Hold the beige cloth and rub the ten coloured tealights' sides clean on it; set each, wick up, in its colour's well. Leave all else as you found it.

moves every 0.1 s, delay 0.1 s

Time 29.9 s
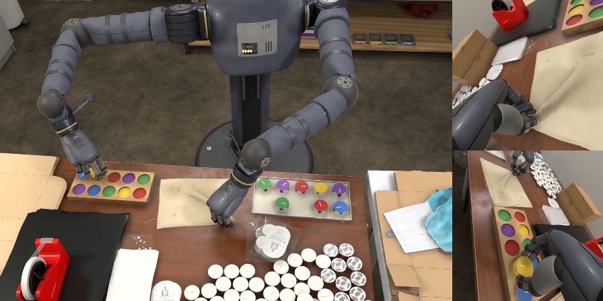C549 R389746449498600498566500425031t515522625i524569625m506569625r490542559l479541553e370696545 L480755412500600501581500559000t515463625i522450626m505452626r487453622l472451609e562706475

Rr500500501
Rt500506499i500497499
hold
hold
R500504499502500498500 Lt501481493i498508497m500504497r500498500l500498500
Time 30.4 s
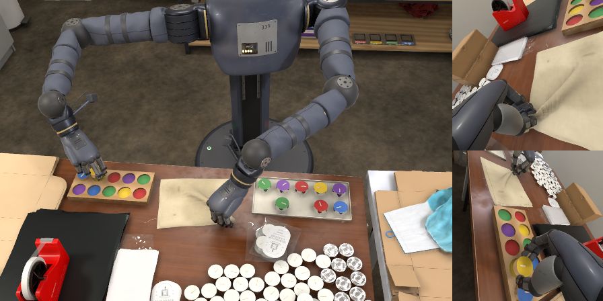C549 R389747449498600498566500424032t514522625i524569625m506569625r490542560l479541554e370696545 L480755412500600501581500558000t515463625i522450626m505452626r487453622l472451609e562706475

R501508499503500496500t501508499i499496500 Lt500492497i499498500m499495499r500492500l499493501
R501509499m500496499r500500499 Lt500506499i499487501m499488500r499480502l499482501
R500507500l500500499 L500500500t500511499i500484501m500485500r500486500l500482500
R500505500t500506499m500497499 Lt500513500i500482500m500485500r501492499l501487499
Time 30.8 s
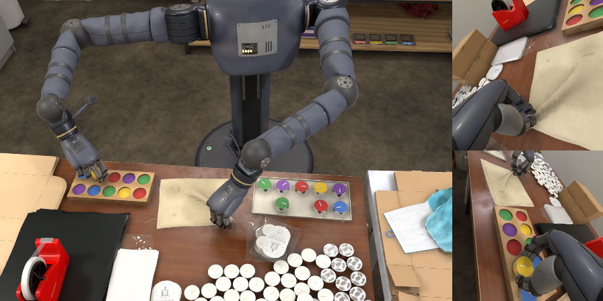C549 R389749449501600501565500424031t515522625i524569626m506569625r490542560l479541554e370695543 L480755412500600501581499558000t515462624i521448626m504447625r487445622l471444610e562706475

R501504500t500505499i500497499 Lt500508500i500485498r501495499l501494499
R501502500m500498499r500500501l500499501 Lt500502500i500489497m500496500
Rt500504499i500498499r500500502l501499502
Rm500499500r500499503l501499503 Li500501500
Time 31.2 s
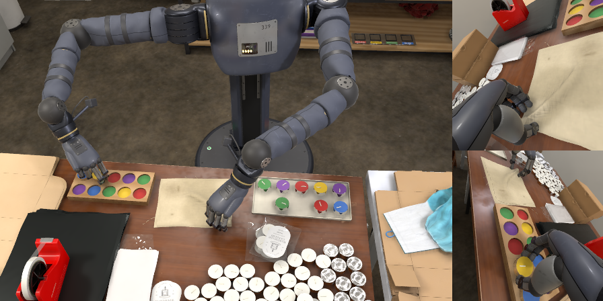C549 R389751449501600501566500425032t514522625i524569626m506569625r490542560l478540554e370695543 L480755412500600501581500558028t515474624i521429624m504433625r488434622l472430609e562706475

Rt501505499m500498499 Lt500495500i500499502r500501500l500502500
Rr500500501l500500501 Lt500492499i500501502m500501500
Rt500502500i500499500m500499500r500501499l500500499 Lt500496499m500499500r500499500l500500501
R500500500t500499500i500501500m500501500 L500498500t500504500m500497500r500496500l500496500
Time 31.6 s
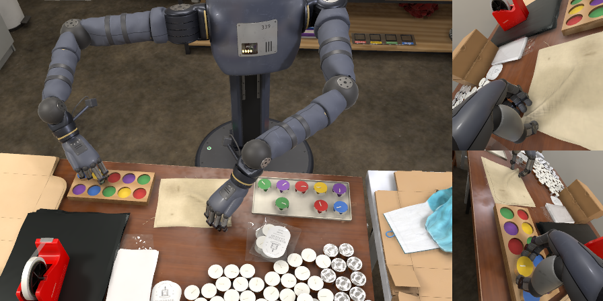C549 R389751449501600501566500425032t514522624i524569625m506569625r490541562l479539557e370695543 L480755412500600501581500559025t515470624i521427625m504433625r488433622l472431609e562706475

Rt500497500i500502500m500502500 L500496500t500510501m500495500r500494500l500494500
R500498500t500496500i500504500m500504500 L500493500t500509501
R502490500t500495500i500505500m500505500 L501490500m500497500
R507481499t500495500i500507500m500507500r500499502l500500502 L503486500
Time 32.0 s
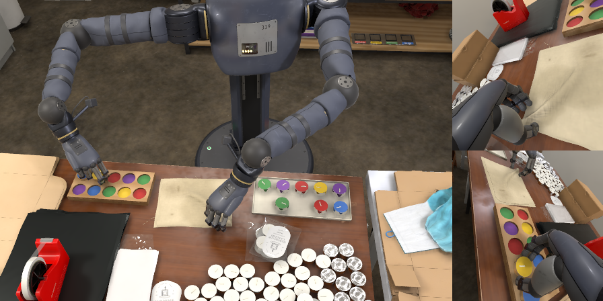C549 R389751449501600501566500424037t514520624i524571625m506571625r490542561l479539556e370695543 L480754412500600501581499558033t515476624i521428625m504429625r488428622l472426609e562705474

R523480498t501497500r500499503 L509481500t500501500
R539484495500501500500r500499503 L516478499
R549491494l500500502 L525480498e523489499
R554497493r500500502 L532484498e530490501
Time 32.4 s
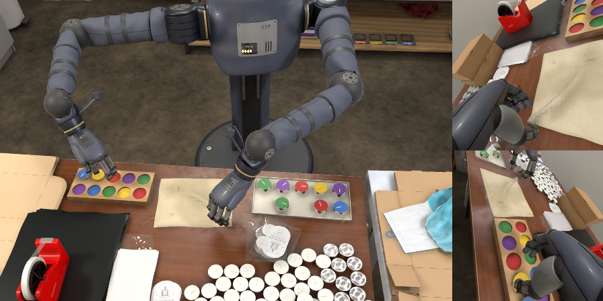C549 R398743448501600501565500424048t515515624i524578625m506578625r490540564l478539557e370695542 L484746412500600500581500559035t515478625i521428625m504427625r488427622l472426609e566702474

R555500493 L537490498
R555500494l501500501 L538493498
R555500494499501500500 L538497499
R555500493 L538498499
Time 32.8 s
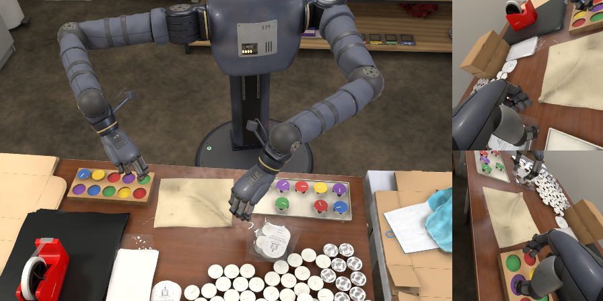C549 R422743445501600501565500424048t515515624i524578625m506578625r490540566l478539559e371693534 L499741411500600500581500559036t515478625i521428625m504427625r488427622l472426609e579699475

R555500493e509489465 L538498498
R555500493500501500500e512487460 L538497498
R555500493e515487458 L538498498
R555500494e519488457 L538498498
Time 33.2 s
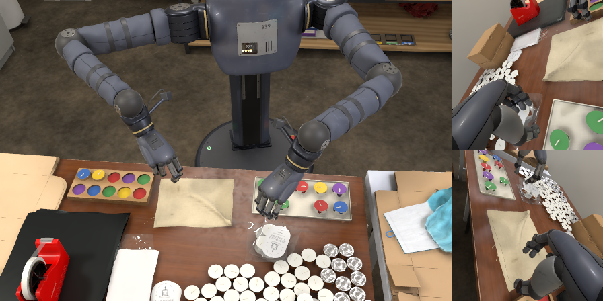C549 R446743443501600500564500423048t515515624i524578625m506578625r490540566l479539559e375688518 L515740411500600500581500558036t515478625i521428625m504427625r488427622l472426609e592700478

R554500494 L538497498
R554500494 L538498498e523499511
R555500494500501500500 L538498498e522496511
R555499493 L538498498
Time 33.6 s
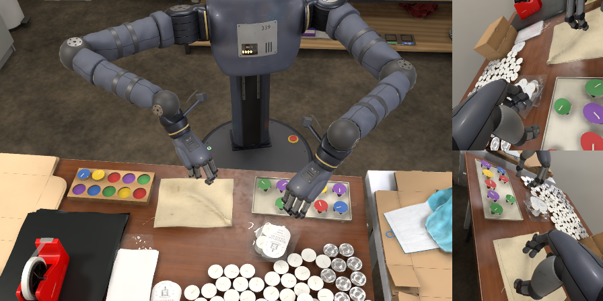C549 R469743440500600501564500423048t515515624i524578625m506578625r490540566l479539559e385683499 L532739410500600500581500558036t515478625i521428625m504427625r488427622l472426609e602701483

R555500493 L538498498
R554500493 L538497498
R554500493499501500500 L538498498
R555500494e546495469 L538498499
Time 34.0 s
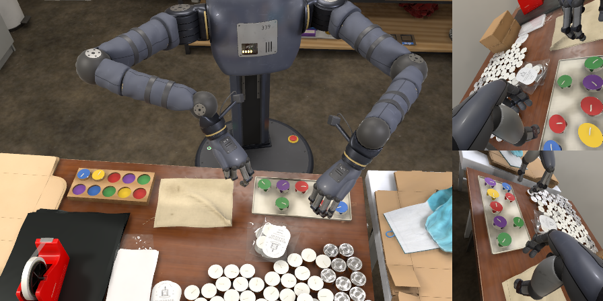C549 R493743438500600501563500422048t515515624i524578625m506578625r490541566l479539559e402681481 L548738409500600500581500558036t515478625i521428625m504427625r488427622l472426609e611700488

R555500494e550497472 L537498498
R554500493500501500500e550500476 L534497498
R553504493e551501480 L528498498
R551508494 L520499499
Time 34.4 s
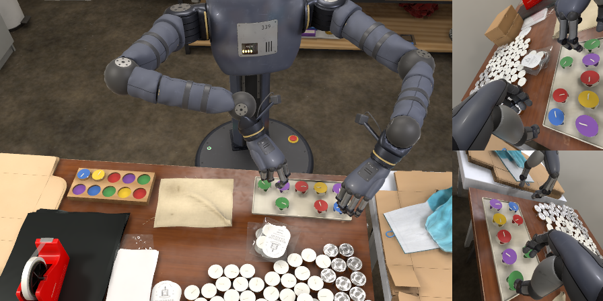C549 R517743435500600500562501422048t515515624i524578625m506578625r490541566l479539559e424680469 L564737409500600500581500558036t515478625i521428625m504427625r488427622l472426609e616700492

R538514496 L511499500
R523518497499501499500
R508513498
R501505500
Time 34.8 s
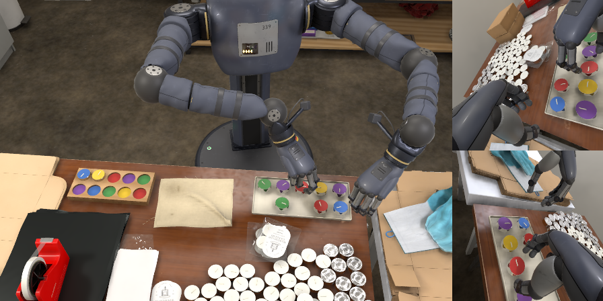C549 R534749433500600501561501421048t515515624i524578625m506578625r490541566l479539559e441684464 L570737409500600500581500558036t515478625i521428625m504427625r488427622l472426609e618700493

hold
hold
R500499500
hold
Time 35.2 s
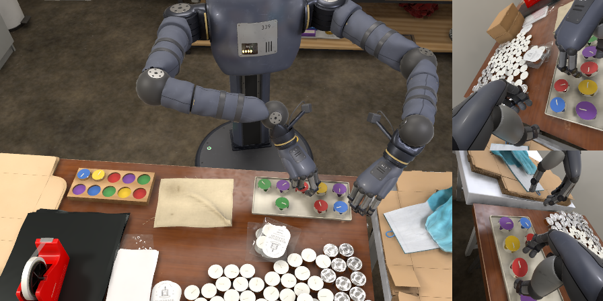C549 R535750433500600500561500421048t515515624i524578625m506578625r490541566l479539559e441685464 L570737409500600500581500558036t515478625i521428625m504427625r488427622l472426609e618700493

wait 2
R500507500t500505500i499495500m500495500 Lt500495500i500505500m500505500r500505500l500504500
R500513500
R500511500t500505500i500495500m500495500 Lt500498500i500501500m500501500l500504500
R500505500t500504500i500495500m500495500 Lt500492498i500504499m500501499
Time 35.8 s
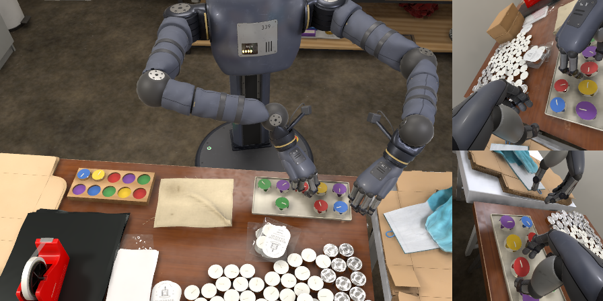C549 R535752433500600500561500421041t515518624i523574625m506575625r490541566l479539559e441686464 L570737409500600500581500558029t515475625i521432626m504431625r488431622l472429609e618700493

Rt500504500i500495500m500496500 Lt500499500i500501500m500501500
Rt500504500i500497500m500497500
Rt500504499 Lt500503501
Rt501510498i499495499m500496499r500500498l500500498 L498500500
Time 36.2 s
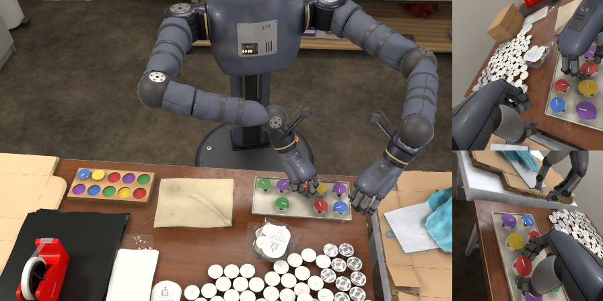C549 R535754433501600500561500421033t515521625i524570626m506570625r490541566l479539559e441687464 L570737409500600500581500558024t515472624i521433625m504432625r488432622l472430610e618700493

Rt501516496i499492498m500493497r500500497 L487501501
R499498500500500501500t501514497l501500497 L473501502
R498492500499499502500t501514497i499491498m500493498r500500497 L460501502
R497485501496498503500t501509498i499493498m500496499r500500497l501500498e501485501 L452501502e484497488
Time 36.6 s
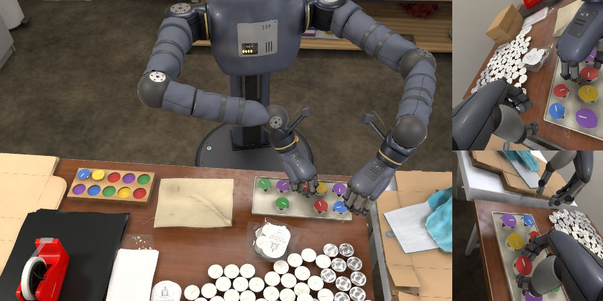C549 R535754433500600500561500421030t515524624i524570625m506569625r490540563l479539557e441687464 L564737409500600500581500558026t515473625i521433625m504432625r488432622l472430610e616701492

R489480501493497507500i499494499l500500498 L448501503e480497486
R479479499490497511500r500500497l500500498 L448501503e477497485
R467485497488496513500l500500498 L447502503
R457494496487496513500 L448502503
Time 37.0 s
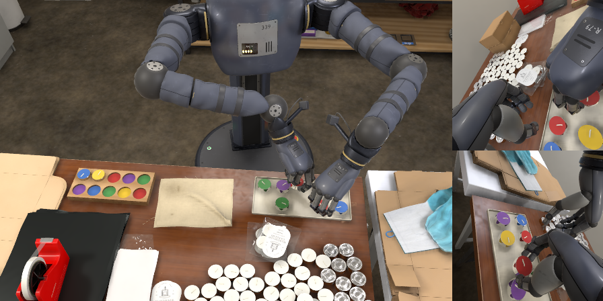C549 R530746433490599490564498423031t515523624i524569625m506568625r491540560l479539555e440679465 L542738410500600501581500558026t515473625i521433625m504432625r488432622l472430610e608700486

R452499496487496513500t501509499r499501497l500501498 L447501503
R450501495487495514500t501510498e471488511 L448501503499501500500
R449501495487495514500t501511498e472490512 L448501503
R449502496487496514500t501512498i499493499r500501499l500501499e470494513 L449501503
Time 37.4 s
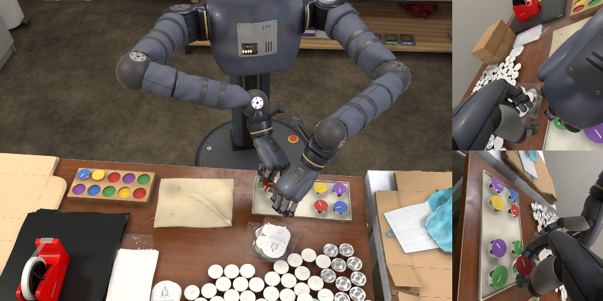C549 R509744430473591469570496428031t515523624i524569625m506568625r490541557l479540552e429673469 L520738410500600500582499558026t515473625i521433625m504432625r488432622l472430610e595700479

R449502496487496514500t501511498e472499513 L448501502500500501500
R449502495487496514500t501510498i499494498r500502499l500501499e469499515 L448503502
R451503495487496513500t501509498i500495498 L450509503
R454504495487495513500t500505499i500497499m500498500e466517517 L454517503
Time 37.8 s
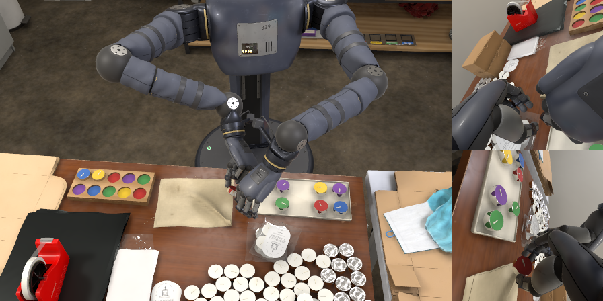C549 R486744426459576450575497434031t515523624i523569626m506568625r490542556l478541551e415672475 L497739411500600501582500558026t515473625i521433625m504432625r488432622l472430610e578699475

R461505496488495513500i500496499r500500501l501500501e468528516 L465527502
R469506498489497512500t501507499e474524513 L477534501
R482506499492498508500t501508499i499495499m500497499l500500501e487517507 L490530500
R494506500495499505500e494513502 L498520500
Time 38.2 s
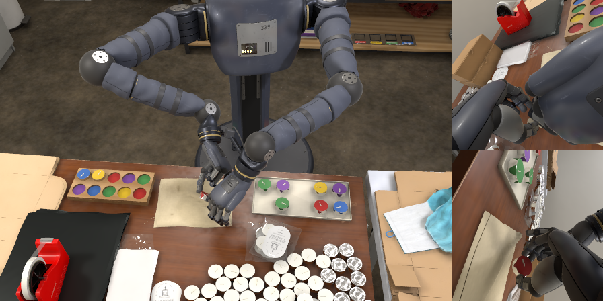C549 R468746424450557434579499439031t515523624i524569625m506569625r490543557l479541552e402681481 L481750412500600501582499558026t515473625i521433625m504432625r488432622l472430610e564703474

R500508500e498512499 L501510500
R500511500e499513499
R500512500 L500501501
R500512500t501507498 L500501501500501500500
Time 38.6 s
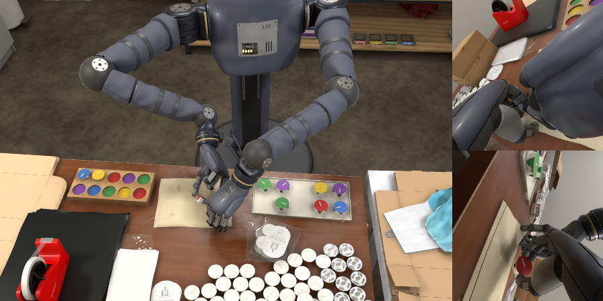C549 R467749424449551431580500440031t515523624i524570625m506569625r490543557l478541552e401687482 L480755412500600500582500558026t515473625i521433625m504432625r488432622l472430610e563706475

R501508500t501507499
hold
Li500499500
Rt501509498
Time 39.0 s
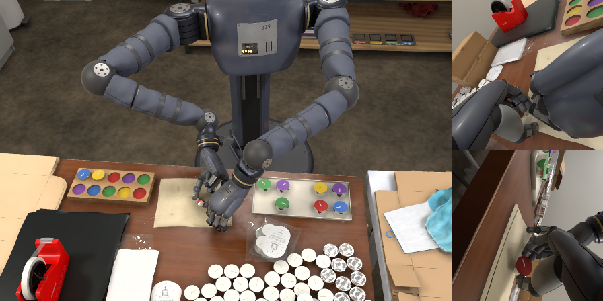C549 R467752424448551431580500440031t515522624i524569625m506568625r490543557l478541552e401689481 L480755412499600500582500557026t515473625i521433625m504433625r488432622l472430610e563706475

R497500502t501508498 Lt500495500i500504500m500504500r500505500l500505500
R483501513 Lt500494500i500505500m500505500
R466501526e463509535 Li500505500m500505500r500506500l500506500
R458501532t501509498i499495499m500497499e455512548 Lt500495500i500505500m500505500r500506500l500506500
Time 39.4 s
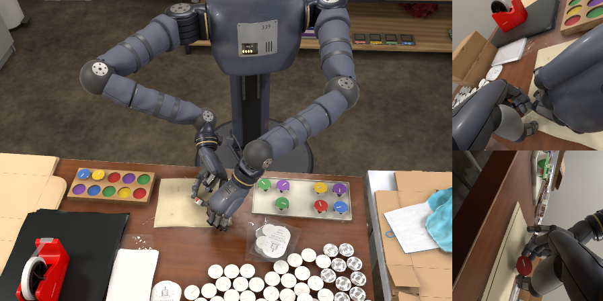C549 R464752426448551431580500440031t515523624i524569625m506569625r490543557l478541552e398689484 L481755412499600500582500557020t515470625i521435625m504435625r488436622l472434610e563706475

R456501533t502512498i499493499m500495499r500500499l501500499e457514558 Lt500495500i500505500m500505500r500506500l500506500
R457501532t502514497m500494498 Lt500495500i500505500m500505500r500506500l500506500
R463500527t502515497i499492498l500500499 Lt500494500i500506500m500505500r500506500l501506500
R493498504t501513497e494505514 Lt500494500i500506500m500505500r500506500l501506500
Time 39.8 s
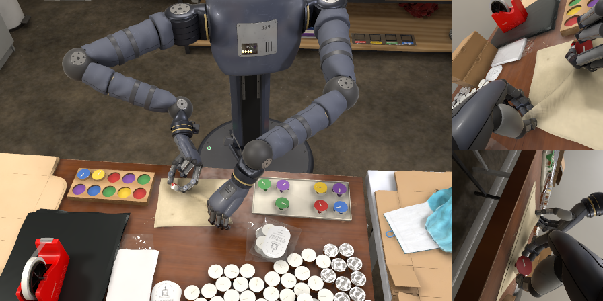C549 R446752439449552431580500440031t515523624i523569625m506568625r490543557l479541551e380694507 L480755412499600500582500557009t515465625i521441626m504441625r488443622l472441610e563706475

R527496479t501512498m500495499 Lt500494500i500507500m500505500r500506500l500506500
R545498466t501511498i499493499 Lt500493499i500507499m500505500r500506499l500506499
R547500465t501510498i500494499m500496499 Lt500492499i500508498m500506500
R546503466t501508499i500495499m500497499 Lt500496499m500507499
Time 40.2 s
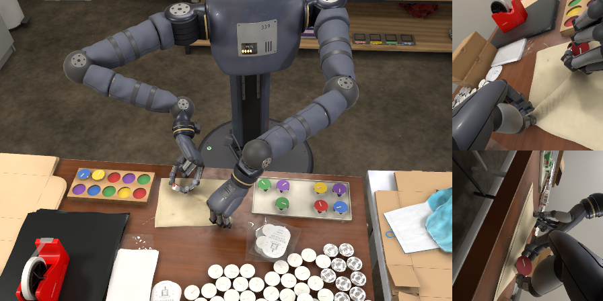C549 R452751434449552432580500440031t515523624i523569625m506568625r490543556l478541551e384696499 L480755412499600500582500557000t515461626i521446627m504446626r487450622l472449610e563706475

R539504471t500509499m500496499e537502460 Lt500494498i500505498m500503498r500501500l500501500
R508503495500499500500e506499493 Lt501487495i499508497m500504497
R473501521t501508499i499496499m500497499e475499527 Lt502479493i499511496m500505497
R454501534r500500501l501500501e458497547 Lt502476491i498513495m501507497
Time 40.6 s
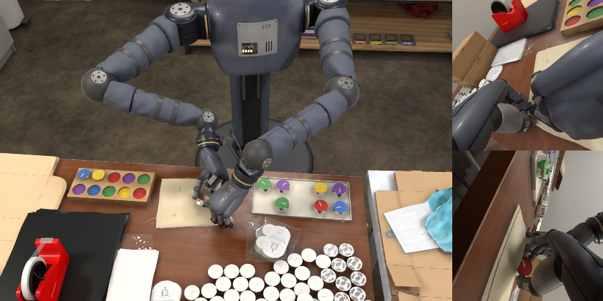C549 R466753425448551431580501440031t514523625i524569625m506568625r490543556l478541551e397697485 L480755412499600500582501557000t515462626i522448626m504448626r487453621l472451609e563706475

R451501536t501506499r500500502l501499502 Lt502477492
R453501535t501505499i500497500m500498500r500499503l501499503
R460500531r500499503
R491498507t501505499r500499503l500499502
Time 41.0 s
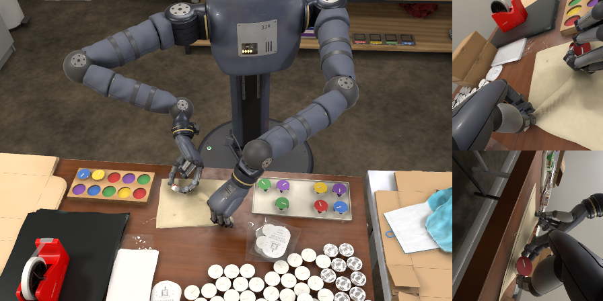C549 R446753439449551431580500441031t514522625i524569625m506568625r490542558l479541553e380696507 L480755412499600500582500557000t515461626i521448626m504448626r487453621l472451609e563706475

R525496481t501504499l500499502
R544497466m500498499r500500502e533498439
R547500465i499498499m500499499l501500502e541500440
R545503467r500500502e543503448
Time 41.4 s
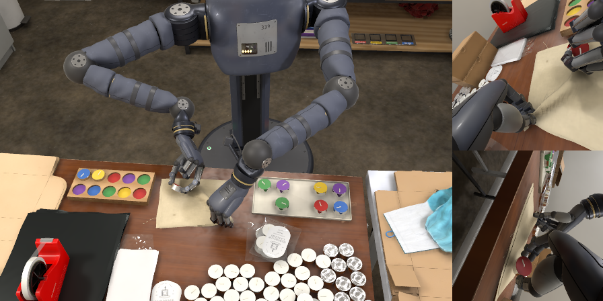C549 R452752434449552431580500441032t514522624i524569626m506568626r490541561l478539555e384696500 L480755412499600500582500557000t515461626i521448626m505448626r487453621l472451609e563706475

R539505472t501507499i499496499m500497499r500500501e538503460
R507503495t501509499i499495499m500496499r500500499l500500499
R473501520t502512498i499494499m500495499r500500497l500500498
R454501534t502513498i499493499m500494499
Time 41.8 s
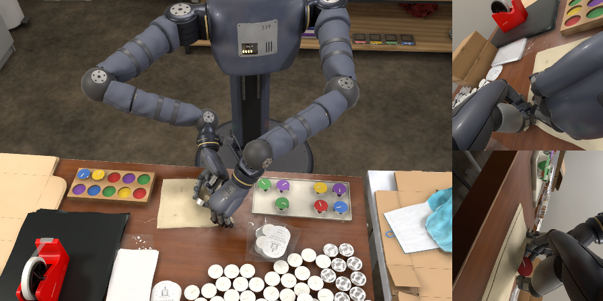C549 R466753425448551431580501440031t514522624i524569625m506569625r490541563l479540557e397697485 L481755412499600500582501557000t515461626i521447626m505448626r487453621l472451609e563706475

R452501536t502512498r499500497l501501498
R452501535502500498500t501510498i500494499m500495498r499500497l501501498
R455498533506501496500t501508499i500495499m500496499l500501498
R467486521510502493500t501506499i500496499m500497499r500501499
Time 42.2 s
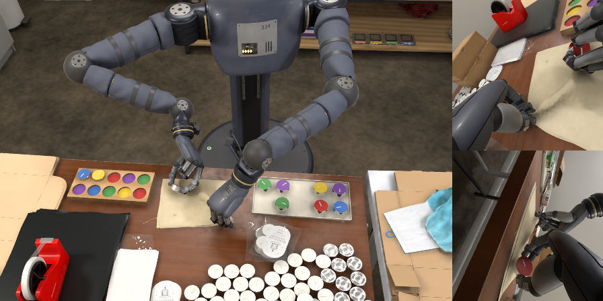C549 R446753439449553432580500440031t514523624i524569626m506568626r490541559l479540554e379696508 L480755412499600500582500557000t515461626i521447626m505448626r487453621l472451609e563706475

R481474508512503489500t501505499i499497499m500498499r500501501l500500501
R483473501513504488500t501505499r500500502
R476480501514504487500t500504499i500498499r500499503l501499503
R470489502514504487500r500499503
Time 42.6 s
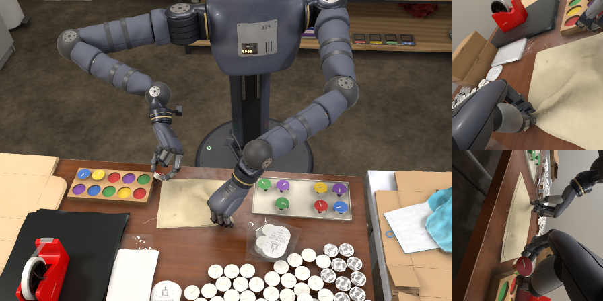C549 R435745444455570444578499437032t515522625i524569625m506568625r490542559l478541554e372693528 L480755412499600500582500557000t515461626i521447626m505448626r487453621l472451609e563706475

R469496502513504487500t500508499i500496500r500500501
R469499502513504487500t501512498i499495499m500496499r500501499l500501499
R468499501514504487500t501513498i499494499m500495499r500500497l500500498
R468499502514504487500t501511498r500501497l500501498
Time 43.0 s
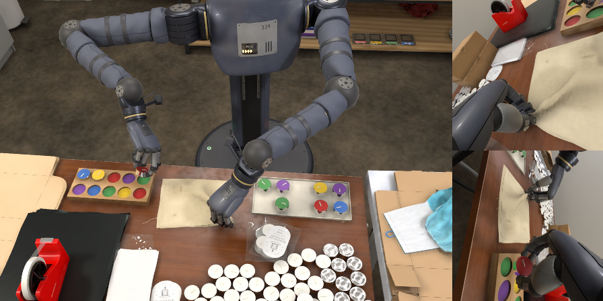C549 R422743445467587462574498432031t514523624i524569626m506569625r490541561l479540555e370694541 L480755412499600500582500557000t515461626i521448626m505448626r487453621l472451609e563706475

R469500502514504487500t501508499i499495499m500496499l500501498e501504507
R469500502514504487500t501507499i499496499r500501498e500504502
R469501501514504487500t500505499i499497499m500497499r499500500
R473505501514504488500t500505499m500498499r500499502l501499501
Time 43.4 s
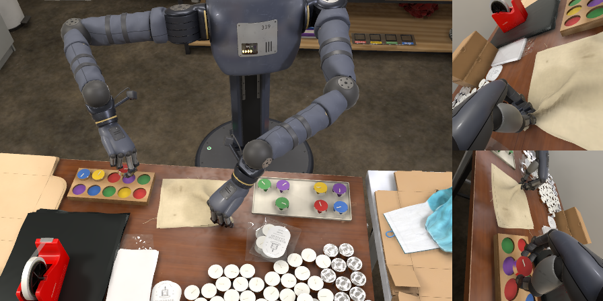C549 R409743447484597483569499428031t515522625i524569626m506569626r490542558l478541553e370696544 L480755412499600500582500557000t515461626i521448626m505448626r487453621l472451609e563706475

R478508500513504489500t500504499r500499503l501499502
R487508500508502493500r500499503l501499503
R496508500t501507499i500497500
R500505500t501509498i500496499m500497499r500501500l501500500
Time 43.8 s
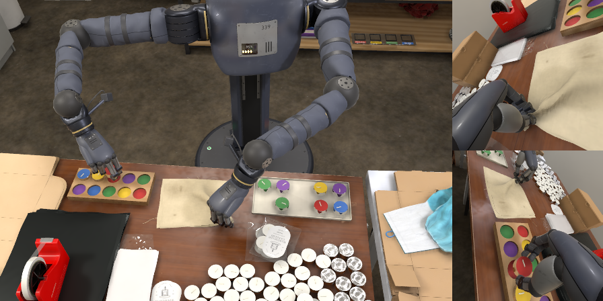C549 R400745447498600500566501425032t514522624i524569625m506568625r490541561l479540555e370695541 L480755412500600500582500557000t515461626i521448626m505448626r487453621l472451609e563706475

Rt501511498m500496499r500501498l500501498
Rt500508499i499496499m500497499r500501497
Rt500507499
hold
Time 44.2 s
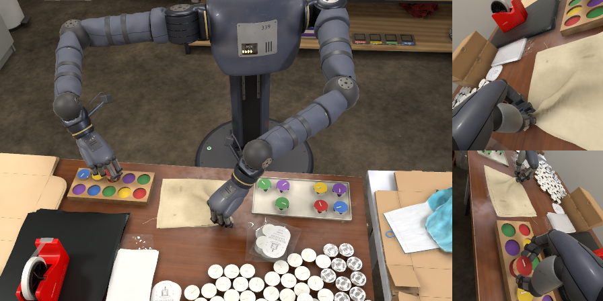C549 R400747448498600501566502425031t515523624i524569625m506569625r490542559l479541554e370695541 L480755412500600500582500557000t515461626i521448626m505448626r487453621l472451609e563706475

hold
R500504500500500498500 Lt502480493i500511496m500505497r500498500l500498501
R500508500501500497500r500500501 Lt501493497i500501499m499497499r499491501l498492501
R500509500t501507499 L500501499t501508499i500489500m499488500r500484501l499483501
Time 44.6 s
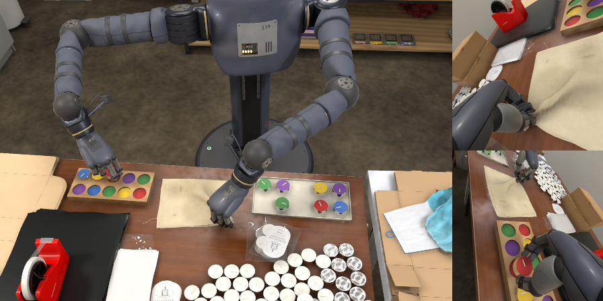C549 R400747448499600501566501425031t514522624i524569625m506569625r490542559l478541553e370695541 L480755412500600500582500557000t515461626i521448626m504448626r488452621l472451609e563706475

R501507500500500499500 Lt500513499i499485500m500488499r500481501l500483500
R500505500 Lt500515499i500482500m500488500r501488499l501488499
R500504500 Lt500513499i500487499m500492500r500494499l501494499
Rl500499501 Lt500506499i500492498m500497500
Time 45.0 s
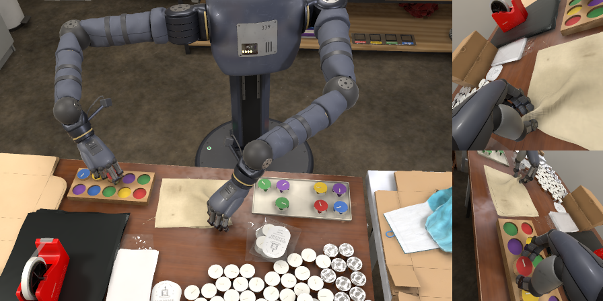C549 R400750448502600501566500425031t514522624i524569625m506569625r490542559l478541554e370695541 L480755412500600500582500557020t515471624i521435626m504436625r487434622l472433610e563706475

Lt500500501
Ri500497500 Lt500497500i500496500r500502500l501502500
Rt500506499 Lt501490499i500503501m500502500r500503500
Lt501485496i500508500m500503499
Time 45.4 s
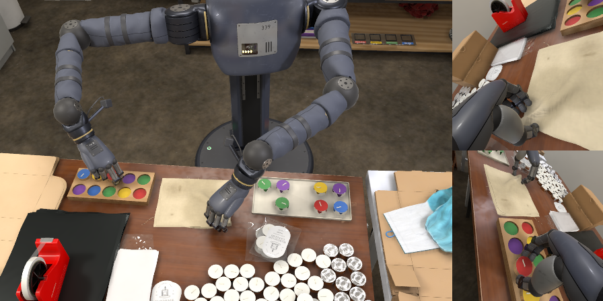C549 R400751448501600501566500425031t515522624i524569625m506569625r490542560l478540554e370695541 L480755412500600500582500557030t515475624i521427624m504433625r487432621l472431609e563706475

Rt500505499m500498499 Lt501484496i500510499m500504499l500501500
Rr500499501l501500501 Lt501488497i500508499m500504499r500502500l500502500
Lt500497500i500503500r500502500l500503500
Rt500506499r500499501 Lt500502501r500503500l500503500
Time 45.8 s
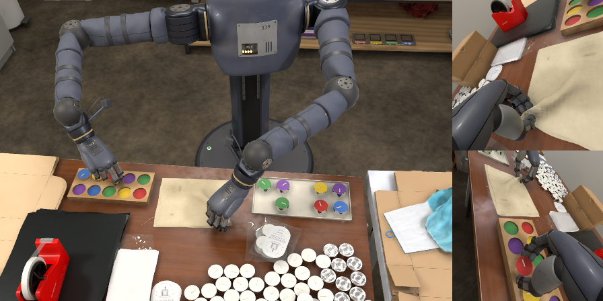C549 R400751448502600501566500425032t514522624i524569626m506569625r490542560l478540555e370695541 L480755412500600500582500557007t516459620i521436624m504437624r487435621l473433609e562706475

Rm500498500 Lt499505502i500499501m500501501r500503500l500503500
Rt500503500i500499500m500499500 Lt499506502i500498501m500499501r500501500l499500500
Rt500499500i500501500m500501500 L500499501t499511502i500495501m500495501r500495500l500495500
Rt500498500i500502500m500502500 L500496500t499515502i500492501m500491501r500490500l500490500
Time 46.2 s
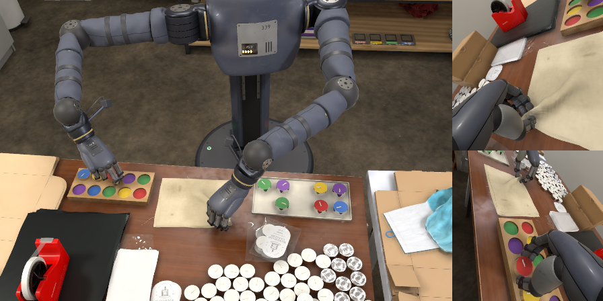C549 R400751448502600501566500425032t514522625i524569626m506569625r490541561l479540555e370695541 L480755412500600500582500557012t515463623i521436625m504438625r487438621l472436609e562706475

Rt500497500i500503500m500503500 L501493500t500514501i500493500m500491500r500490500l500490500
R501493500t500496500i500504500m500504500 L501490500t500509501l500494500
R504483500t501492500i500510500m500507500r500500501l500500501 L502487500i500498500e502490498
R518479498t501496500i499507500r500500502l500500502 L507482500
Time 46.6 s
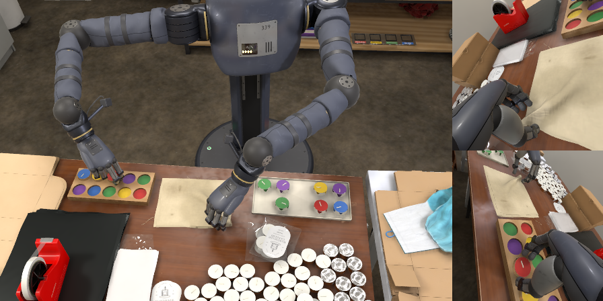C549 R400749447502600501566500424040t514518625i524573626m506573625r490541561l479540555e370695541 L480752412500600500582500557035t515478624i521428625m504428625r487428621l472426609e563705474

R535483496500501500500 L516478500
R548490494r500500502l500500502 L526480499
R553496494m500501500r500500502l500500502 L533485498
R555499494i500499500r500500502 L538491498
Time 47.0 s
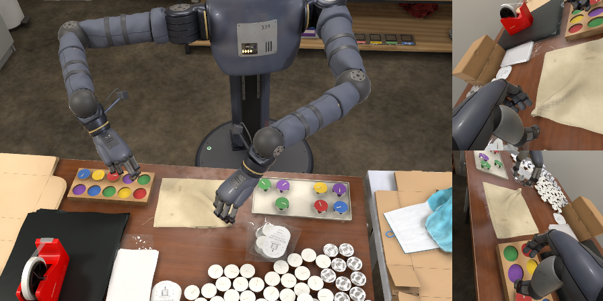C549 R416743446501600501565500424048t515515624i523579626m506578625r490541563l478540558e370693537 L489744412500600500582500557037t515479624i521428625m504428625r487427621l472425609e569701474

R555500493500501500500r500500502 L539495499e533498504
R555500493l501499501 L539498499e533497506
R555500494r500499501e510488464 L539499499e531500507
R555500494499501500500 L539500499
